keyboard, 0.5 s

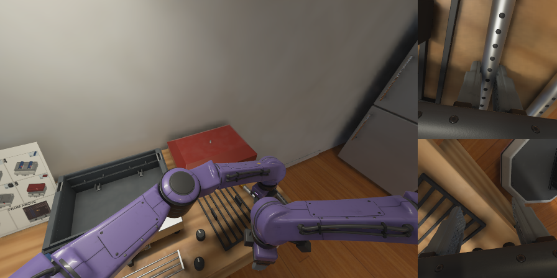R 139 583 172, 1 100 1, -9 1 -100, 65. L 209 668 377, 0 100 0, 80 0 60, 20. Base. Camera 1443, 0 65 76, 100 0 0

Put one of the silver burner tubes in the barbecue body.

R> d1 s1 L> a48 r82 w2 q26 x20
